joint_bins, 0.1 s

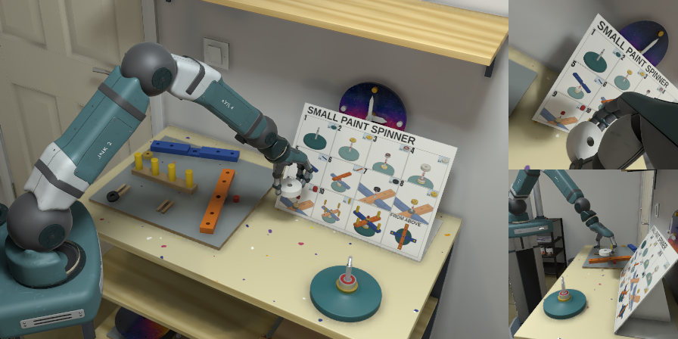R joints -23 41 96 6 0, 638 257 155, -1 0 -100, 93 38 0, 54, tips 16 11 124, 21 80 125, 4 80 125. Torso joints 741. Camera 171 -995 1135, 23 78 -57, 96 -27 2

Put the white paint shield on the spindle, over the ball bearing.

136 127 129 128 128 103 128 128 128 128 128 128 128 128 128 128
